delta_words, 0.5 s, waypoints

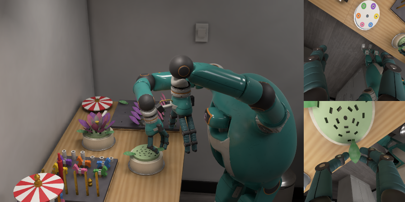R 17 1031 1596, 23 97 1, 65 -16 74, 24, tips 0 -21 145, 12 21 146, -12 19 146. L 79 707 1164, 1 100 -1, -36 1 93, 126, tips 0 75 145, 12 -74 147, -12 -74 147. Base. Camera 1148, -1 45 89, 100 2 0

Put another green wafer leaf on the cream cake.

R right 1 down 2 near 3 tipaway 0 close 14t500503499i500497499m500498500 L down 1 tipaway 0 B501500500
